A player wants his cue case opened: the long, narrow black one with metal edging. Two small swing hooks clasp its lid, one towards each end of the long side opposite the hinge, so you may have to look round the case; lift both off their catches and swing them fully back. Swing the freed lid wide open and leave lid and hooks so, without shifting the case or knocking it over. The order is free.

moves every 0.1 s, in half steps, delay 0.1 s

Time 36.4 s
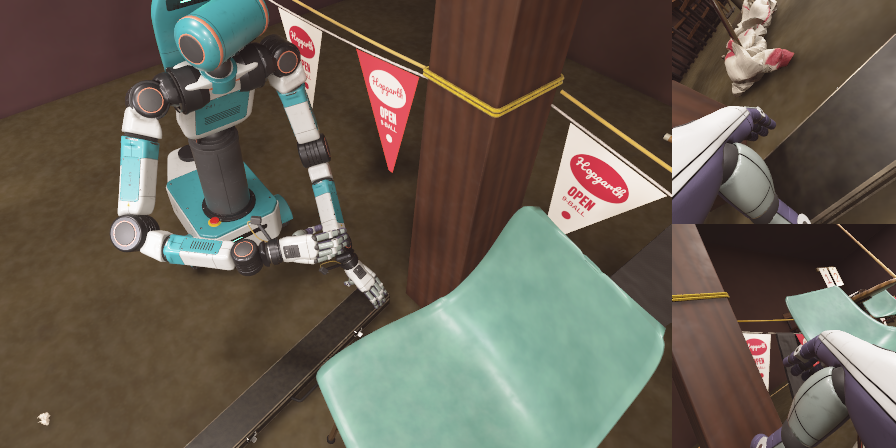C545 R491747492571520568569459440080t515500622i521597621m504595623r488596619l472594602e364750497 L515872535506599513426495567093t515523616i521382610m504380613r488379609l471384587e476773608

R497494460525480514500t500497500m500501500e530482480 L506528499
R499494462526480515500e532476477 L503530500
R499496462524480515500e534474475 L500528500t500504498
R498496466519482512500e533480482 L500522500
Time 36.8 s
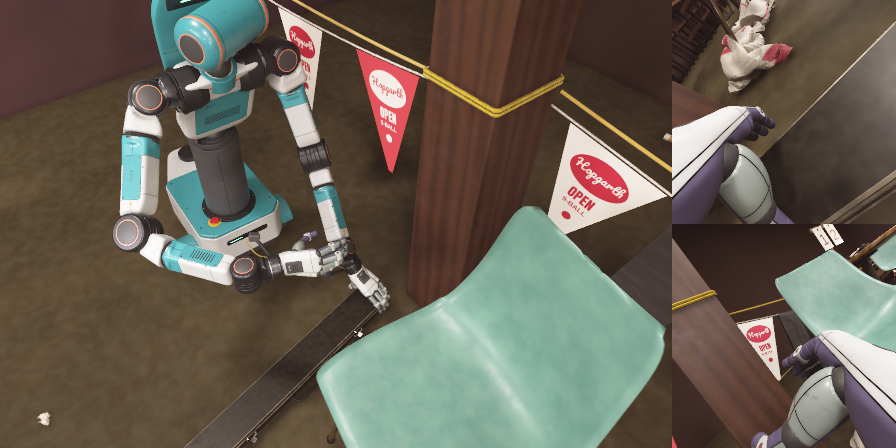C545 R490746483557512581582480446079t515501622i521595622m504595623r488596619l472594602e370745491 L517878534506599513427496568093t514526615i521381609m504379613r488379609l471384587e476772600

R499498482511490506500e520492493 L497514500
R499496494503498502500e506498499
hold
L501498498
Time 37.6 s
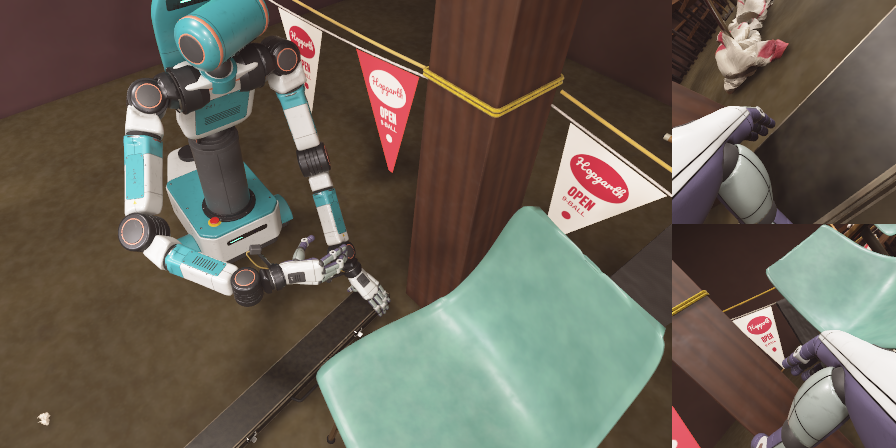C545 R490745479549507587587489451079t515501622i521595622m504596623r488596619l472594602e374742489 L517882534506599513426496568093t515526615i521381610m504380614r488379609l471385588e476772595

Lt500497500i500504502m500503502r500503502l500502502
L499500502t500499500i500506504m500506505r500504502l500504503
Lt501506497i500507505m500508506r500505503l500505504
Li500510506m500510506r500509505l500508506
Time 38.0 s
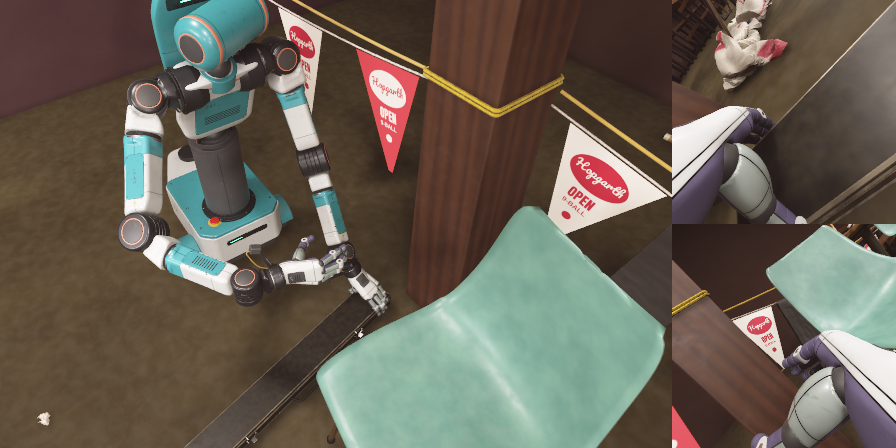C545 R490745479549507587587489451079t515501622i521595622m504596623r488596619l472594602e374742489 L516882534506599513426496568093t515522617i521387613m504385617r488384613l472390592e476772595

Li500504503m500511505r500510506l500509506
Lt501495503i500503501m500501500r500505503l500504503
Lt502478508i500509502m500502499
Lt502462510i500517504m500506500r500505502
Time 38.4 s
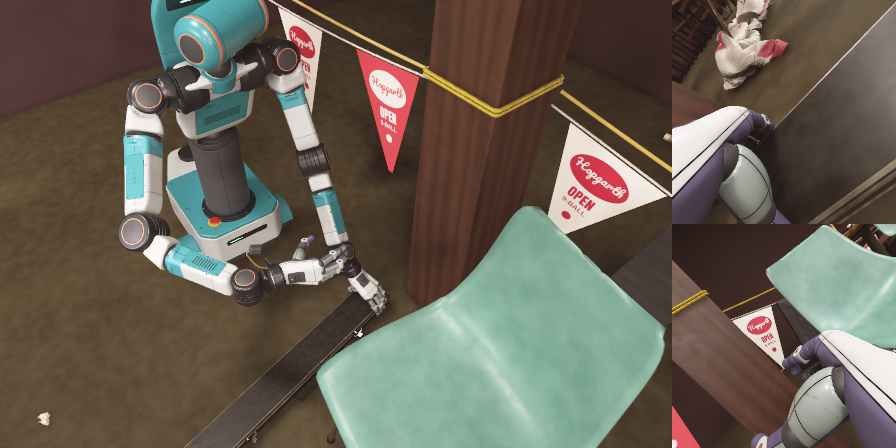C545 R490745479549507587587489451079t515501622i521595622m504596623r488596619l472594602e374742489 L517882534507599513426496568093t515525615i521391616m504395622r488393619l472398598e476772595

Lt503460506i500519504m500509501r500506502
Lt502464504i500520504m500509502r500507502
Lt501456500i500528506m500514502r500508502l500503502
Lr500507502l500505503
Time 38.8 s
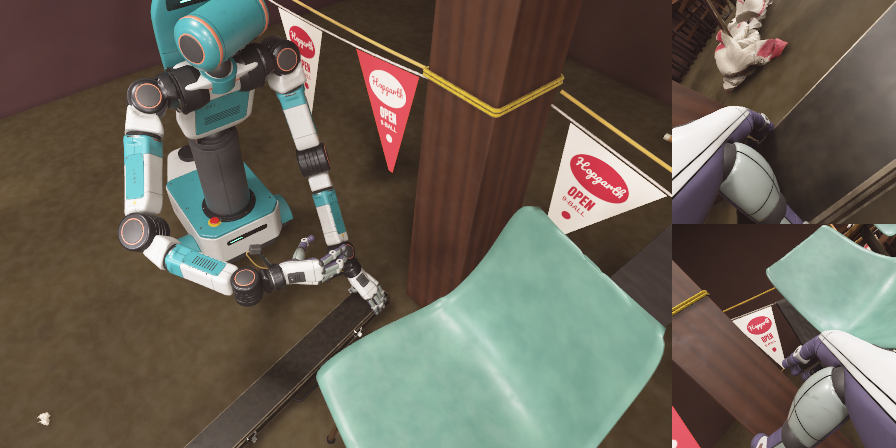C545 R490745479549507587587489451079t515501622i521595622m504596623r488596619l472594602e374742489 L516882534506599513427496568093t515513621i521396617m504398622r488394619l472398598e476772595

Lm500513502r500509502l500506503
Li499530506
L500500500
L501492498503500500500
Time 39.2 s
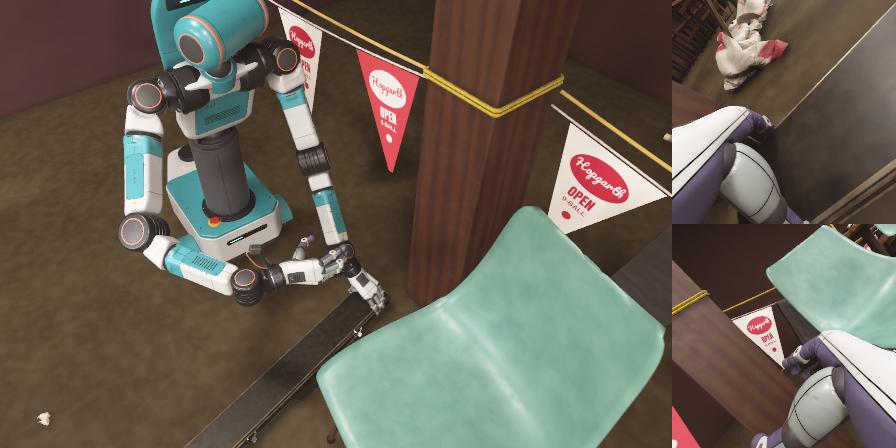C545 R490745479549507587587489451079t515501622i521595622m504596623r488596619l472594602e374742489 L516882534507599512427497568093t515512621i520392617m504398623r488396619l472404601e476772596

L500480497504498498500t501458499i500530506
L499468494505498496500t500460500i500529507m500513501
L499460494505500496500
L498454496505498496500t499462500i499531507r500509502
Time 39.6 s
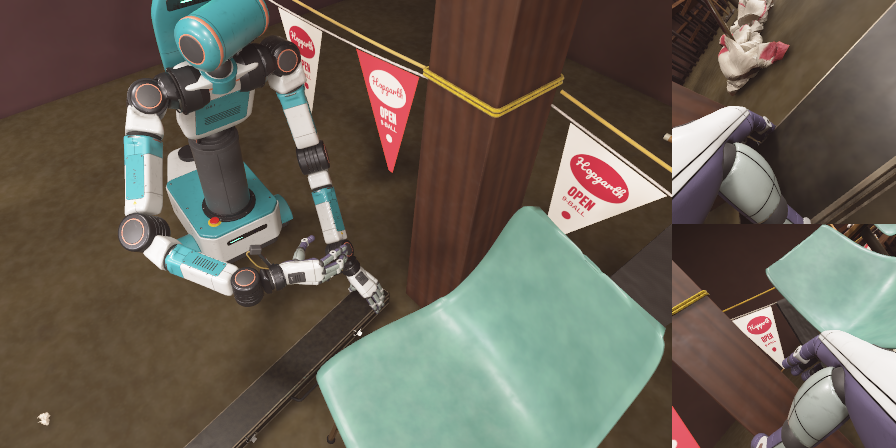C545 R490745479549507587587489451079t515501622i521595622m504596623r488596619l472594602e374742489 L516878534509599514427497568093t516511622i521391617m504397623r488395619l472404601e475773600

L500454497505498496500
L502458494
L504462495504500498500
L504466495505500496500
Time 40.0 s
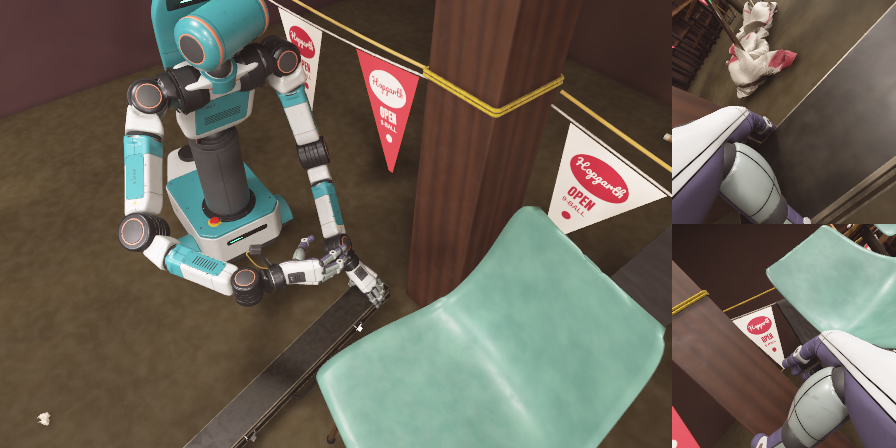C545 R490745479549507587587489451079t515501622i521595622m504596623r488596619l472594602e374742489 L516869533511598517427497568093t516511622i521391617m504397623r488396619l472404601e476773608

L502472497t498463500i500532507r501509502
L501484498
hold
hold
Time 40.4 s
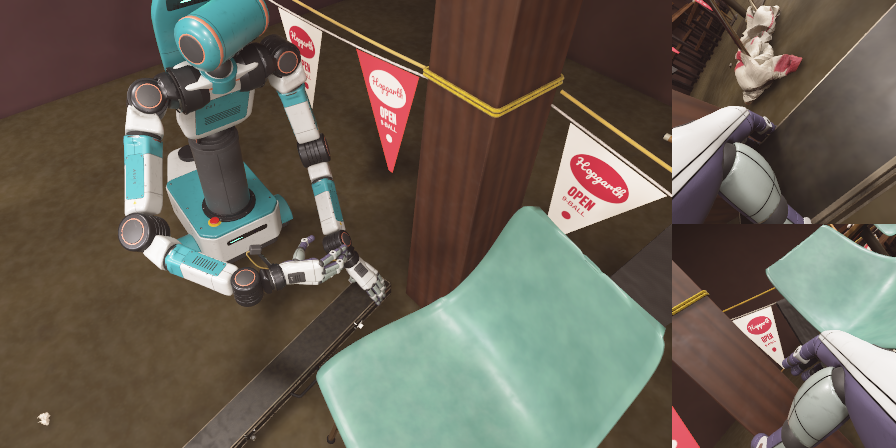C545 R490745479549507587587489451079t515501622i521595622m504596623r488596619l472594602e374742489 L517865533513597518427497569093t516511622i521391617m504397623r488396619l472404601e476773610

L500494497
hold
hold
L502482497504498498500t497464500i499532507r500510502
L506466492505500496500e510498503
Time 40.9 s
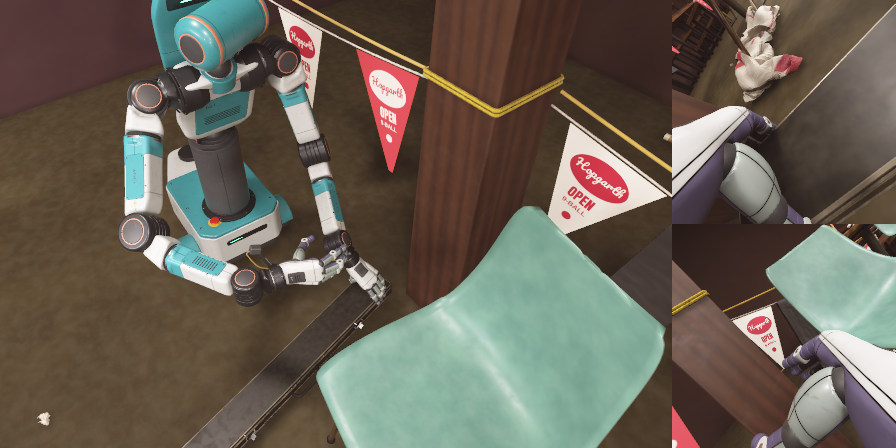C545 R490745479549507587587489451079t515501622i521595622m504596623r488596619l472594602e374742489 L517864533514597519427497568093t516511622i522391617m505397623r488396619l472404601e476773610

L510454490505500496500e516496505
L514444488506500495500
L516434485509502494500
L518426483510502493500r501511503
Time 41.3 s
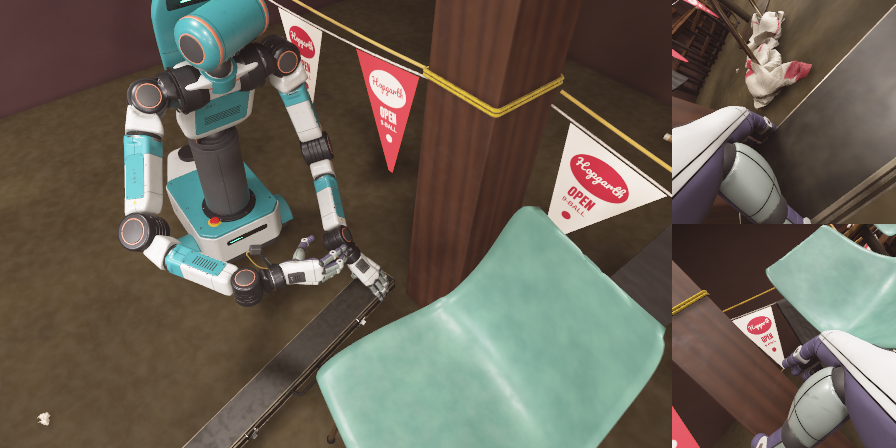C545 R490745479549507587587489451079t515501622i521595622m504596623r488596619l472594602e374742489 L520852530518596522429497570093t516511622i521391617m505397623r488397619l472404601e479772611

L518418483509502492500
L518416483509502492500
L519418482512502491500
L520418483512502491500t496465500m500513501r500509502
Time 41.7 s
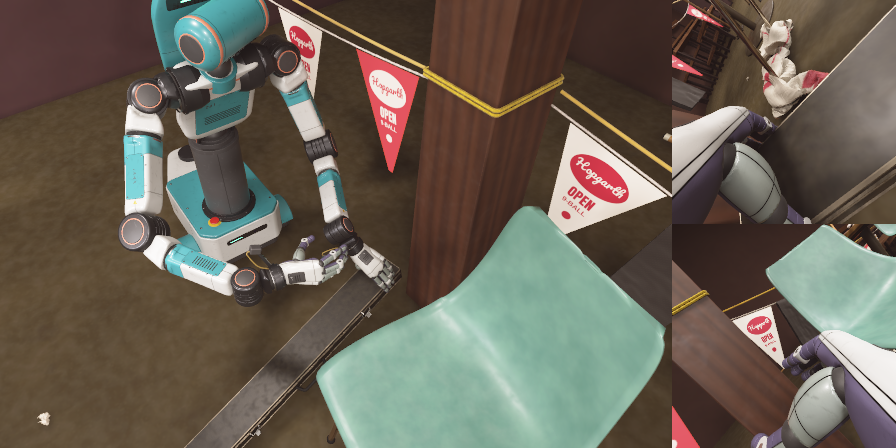C545 R490745479549507587587489451079t515501622i521595622m504596623r488596619l472594602e374742489 L524835526525593528430497572093t516511622i521392617m504397623r488397619l472404601e482771611

L520418483512502491500e526490482
L522418481510502490500e527490478
L520420480509502492500e524490475
L519420482509502492500e523488472
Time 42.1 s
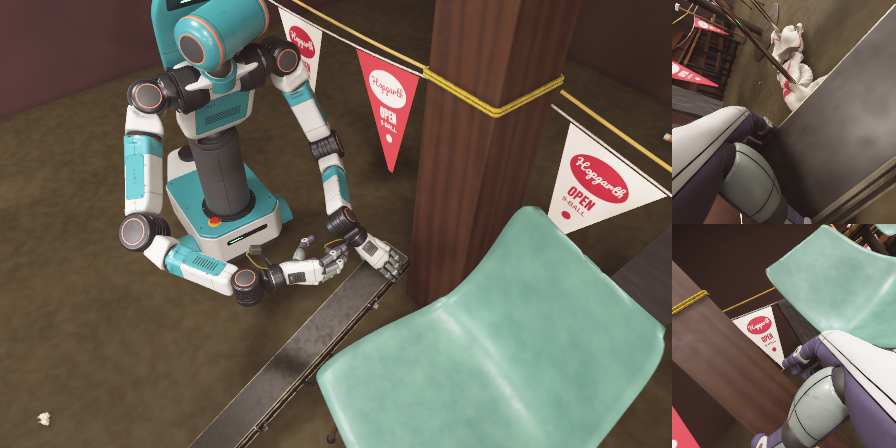C545 R490745479549507587587489451079t515501622i521595622m504596623r488596619l472594602e374742489 L529818523532589533432497573093t517511622i521392617m505397623r488397619l472404601e488769607

L522418481510502490500t495466500i499532506r501510502
L523418482512502491500
L523420482510502490500i499535506
L523420482510502490500
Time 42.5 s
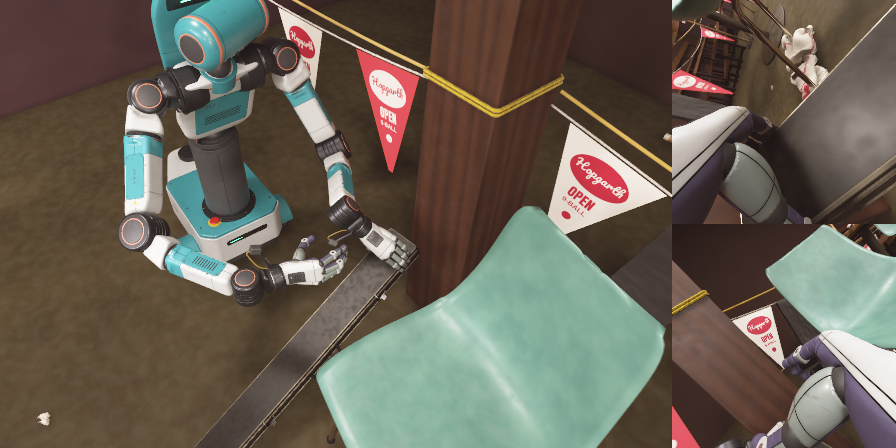C545 R490745479549507587587489451079t515501622i521595622m504596623r488596619l472594602e374742489 L534801519539584538434497575093t517511622i522392617m505397623r489397619l472404601e493766601

L520418483510502490500
L520418483510504490500t494465500i499533506
L522422484510504490500
L521426486510502490500i499536506
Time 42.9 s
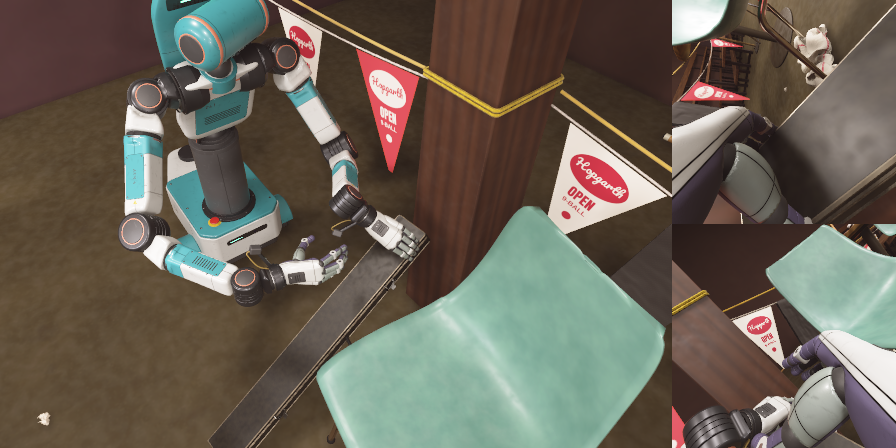C545 R490745479549507587587489451079t515501622i521595622m504596623r488596619l472594602e374742489 L540784515546578542436497577093t517511622i522392617m505398623r489398619l472404601e498762594

L517434488510502490500e526476472
L513444490507502490500t493466500r500510502e522478477
L510456493505500494500e514484481
L506466495505500496500
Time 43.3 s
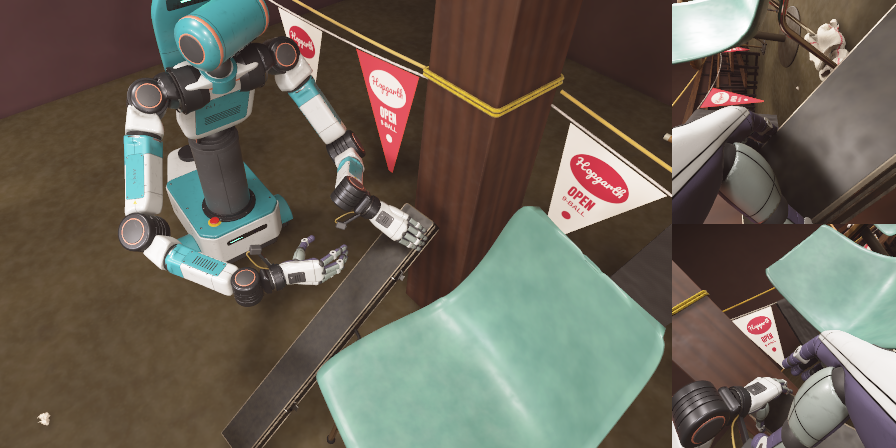C545 R490745479549507587587489451079t515501622i521595622m504596623r488596619l472594602e374742489 L543772513552573544437498578093t517512622i521394618m505398623r489398619l472404601e503758590

L502478497t492466499m500512500
L500490500
hold
Lt491467500m500511501r501510502
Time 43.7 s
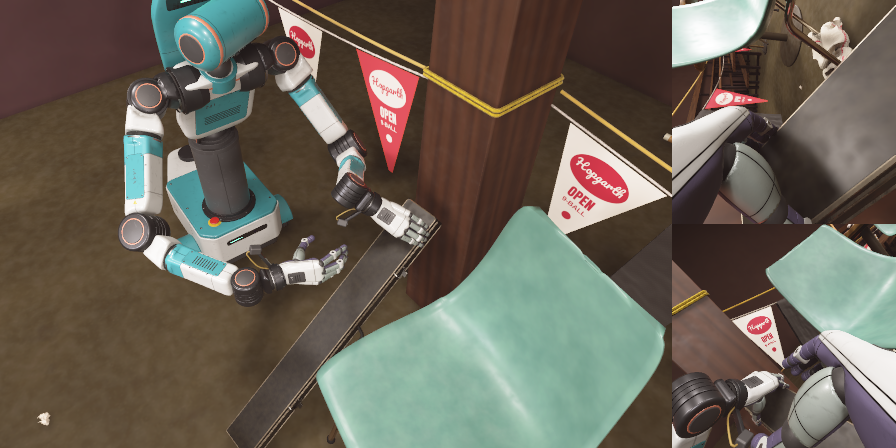C545 R490745479549507587587489451079t515501622i521595622m504596623r488596619l472594602e374742489 L544769513553572545437497578093t517512622i521394618m504398623r488398619l472404601e503757589

L498494499503500500500t491469500i499533506
L501484498504500498500
L504470495505500496500
L508456493508502493500m501510500
L510448493509502492500
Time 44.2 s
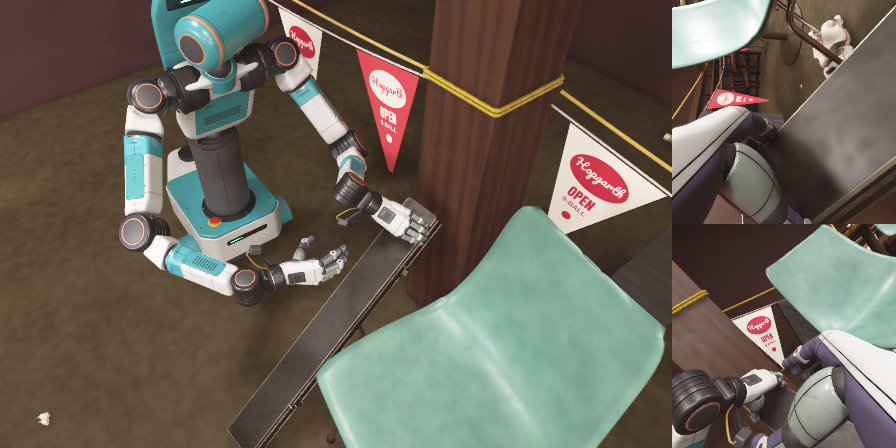C545 R490745479549507587587489451079t515501622i521595622m504596623r488596619l472594602e374742489 L545766512554570546437497578093t516513622i521395619m505399623r489399619l472404601e505755586

L512442494509502492500t491469500i500529505m500509500
L513436492510502490500i500527505
L512432494508502489500
L511434496508502489500t491470501m500508501
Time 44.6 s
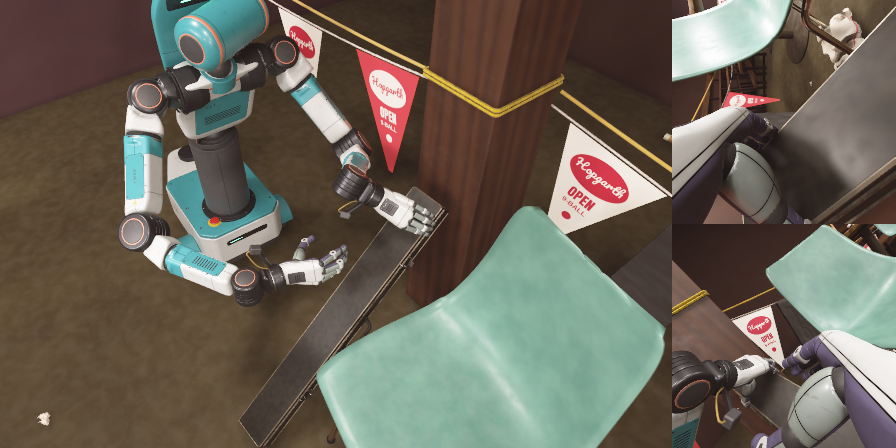C545 R490745479549507587587489451079t515501622i521595622m504596623r488596619l472594602e374742489 L548753511560563549439497579093t516513621i521396619m505399623r489399619l472404601e509750582

L508436496511500488500t491471501
L507436498511500488500i499526505
L504438501510500490500i499528505e522470484
L505440504510500490500t491469500
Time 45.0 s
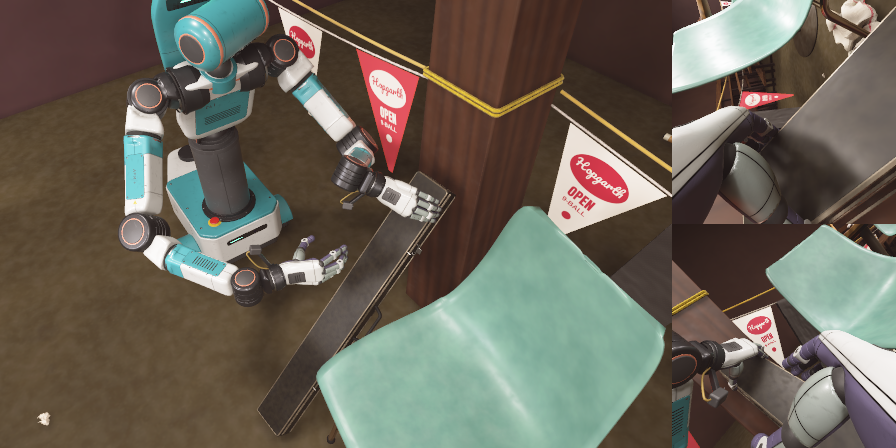C545 R490745479549507587587489451079t515501622i521595622m504596623r488596619l472594602e374742489 L550741510565556552439497579093t516513621i521396619m505399623r489399619l472404601e511746578

L505442504511500488500t492467500i500529504m500508500
L505442504510500487500m500509500
L506444505510500487500t492465500i499530504r500509502
L506446505511500488500e506482489
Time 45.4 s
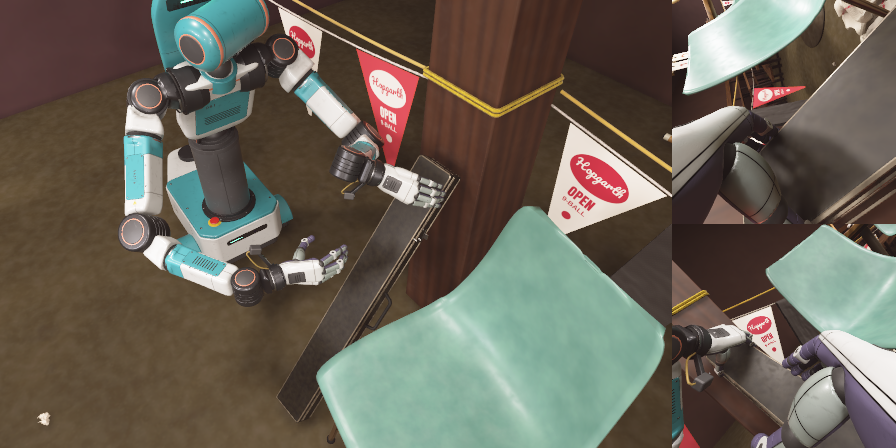C545 R490745479549507587587489451079t515501622i521595622m504596623r488596619l472594602e374742489 L551729511569547555439497579093t516513621i522396619m506399623r489399619l472404601e515740575

L506450505510500490500t492464500m499510501e497492488
L505454506508500489500e494498488
L507456508511500488500e493502490
L508456506511500488500e491502488
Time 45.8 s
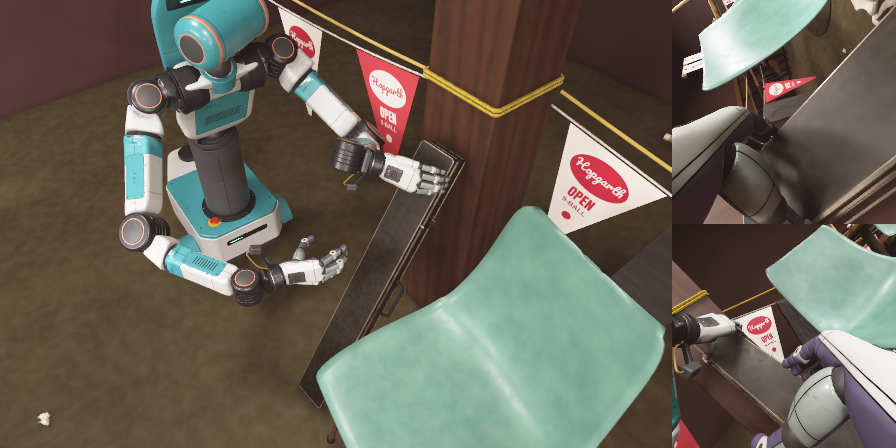C545 R490745479549507587587490451079t515501622i521595622m504596623r488596619l472594602e374742489 L553717512573536558439497579093t517512621i521396619m505399623r489398619l472404601e515738572

L508460506508500489500e492502491
L510466507508500489500e492504494
L507470508510500490500e494504495
L505474506508500493500e497500498
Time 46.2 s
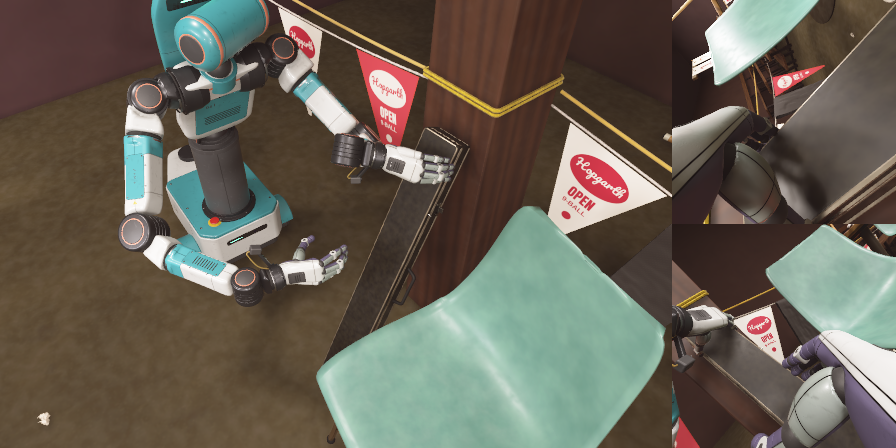C545 R490745479549507587587489451079t515501622i521595622m504596623r488596619l472594602e374742489 L556710514576526560439498579093t517512622i521396619m505399623r489398619l472404601e513739571

L503484502504500495500
hold
L499496502t491465500i500531505r500511502
hold
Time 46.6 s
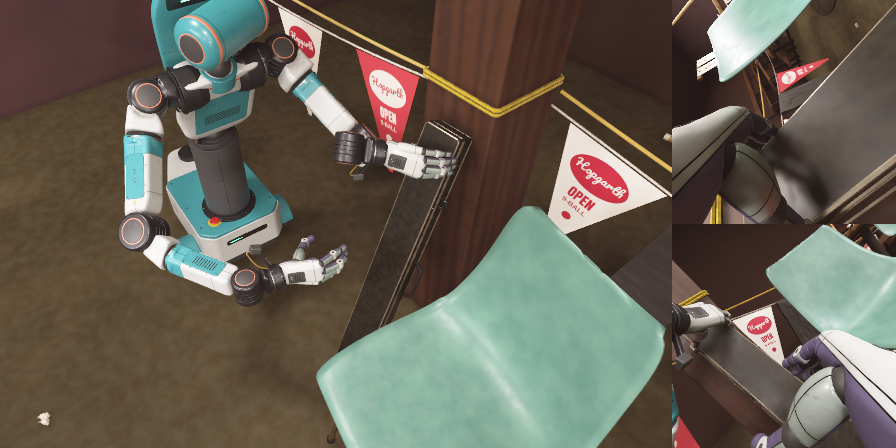C545 R490745479549507587587489451079t515501622i521595622m504596623r488596619l472594602e374742489 L556707514577522560439498579093t517512622i521396619m505399623r489398619l472404601e513738571

R502498501
R517496500499500502500 L500496500t491466500e495504496
R534494498498500506500 L503496500503500500500e489508494
R557490498496498512500 L504494501t491467500i500530505m500509501e489508494
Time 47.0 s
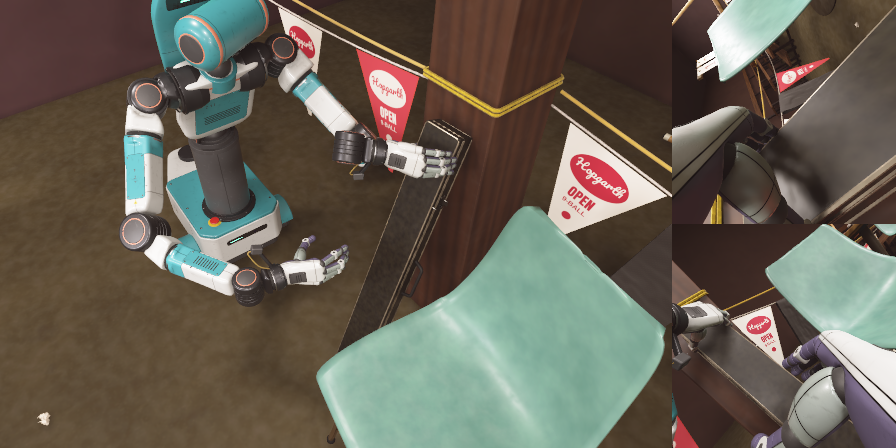C545 R491745479549508587587490451079t515501622i521595622m504596623r488596619l472594602e376742489 L556707514577523560439498579093t516513621i521395619m505399623r489399619l472404601e513739570

R573484500494498515500 L504494501e491506496
R586480505492500517500 L506494502502498497500e491506496
R593478509494500518500 L506494502e492506497
R594478518494500518500 Le497502498
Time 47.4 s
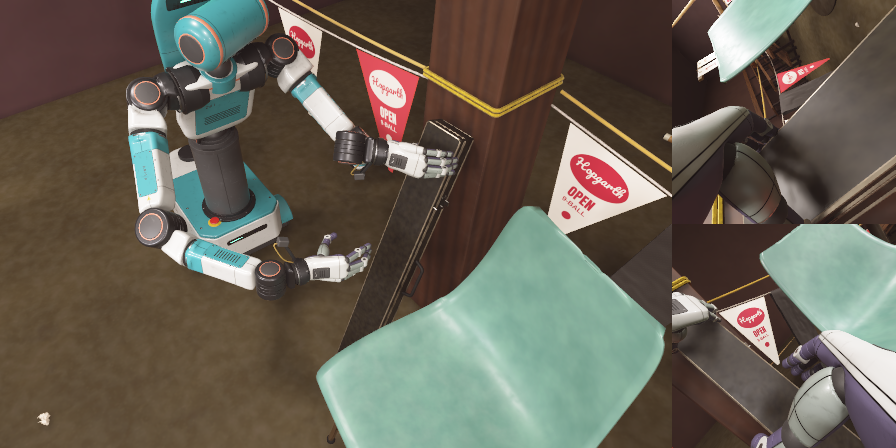C545 R507743479547516587588497453079t515501622i521595622m504596623r488596619l472594602e390734486 L557706514577521560439498579093t516513621i522395619m505399623r489399619l472404601e510741569

R593478522491500518500
R592478531491500518500
R590478537493500520500 L504496505
R577482540492500517500
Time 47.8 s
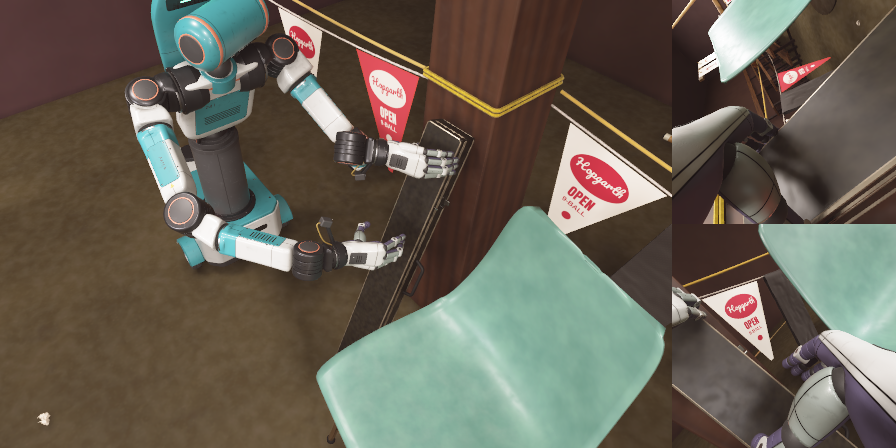C545 R527739484543527586588507454079t515501622i521595622m504596623r488596619l472594602e410723487 L557706514577521560439498579093t516512621i522395619m505398623r489398619l472404601e509741569

R564486541494500515500e563456522
R546492535496502512500e545466516
R531494528497500508500 Li500531505r500512503
R515496516498500503500
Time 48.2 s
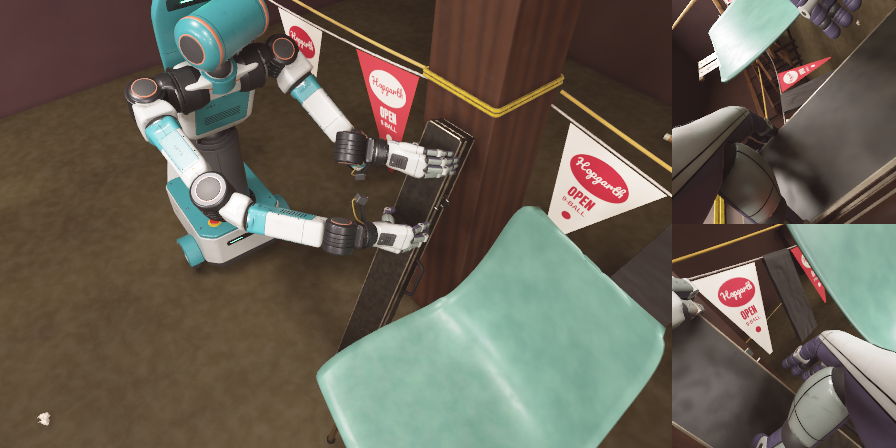C545 R542737493539535585587516453079t515501622i521595622m504596623r488596619l472594602e425713492 L557706514578521560439498580093t515512621i522395619m505398623r489398619l472404601e509741569

hold
hold
R506500509 L504498505500500500500
R512502521 L504498508500502500500t494467500m499510500
